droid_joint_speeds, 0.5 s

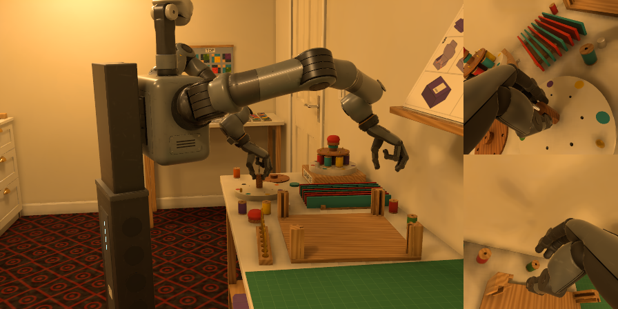R joints 97 66 -104 81 -107 68 -93, 658 -296 183, 0 0 -100, 70 -71 0, 44, tips 16 17 124, 26 77 125, 6 77 125, -13 40 67. L joints 106 76 -129 124 -137 22 -110, 452 159 73, 1 -2 -100, -86 50 -2, 17, tips 17 -29 124, 25 -63 125, 6 -62 124, -14 -42 56. Torso joints 656. Base. Camera -427 -1402 560, 43 88 -22, 90 -44 -2

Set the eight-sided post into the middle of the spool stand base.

[0.00, 0.00, 0.00, 0.00, 0.00, 0.00, 0.00, 0.54, 0.000, 0.000, 0.000, 0.000, 0.000, 0.000, 0.000, 0.000, 0.000, 0.000, 0.000, 0.000, -0.09, 0.05, 0.10, 0.02, 0.01, 0.06, -0.05, 0.79, -0.004, 0.041, 0.012, 0.002, -0.027, 0.008, 0.000, -0.020, 0.006, 0.000, 0.000, 0.000, 0.002, 0.000, 0.000, 0.000]
